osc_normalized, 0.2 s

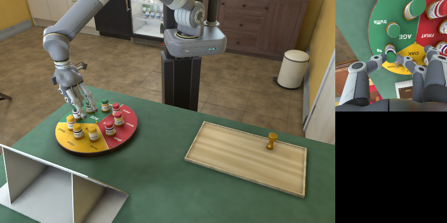R 363 -564 105, 4 3 -100, 75 66 5, 21, tips 0 -23 174, 30 95 177, 0 21 177, -30 103 174. Base. Camera 1351 -338 769, -78 14 -60, 18 98 -1

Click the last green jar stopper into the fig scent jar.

[0.000, -0.001, -0.034, 0.000, 0.000, 0.000, 0.92, 0.000, 0.000, 0.000, 0.000, 0.000, 0.000, 0.000, 0.000, 0.000, 0.000, 0.000, 0.000, 0.000, 0.000, 0.000]
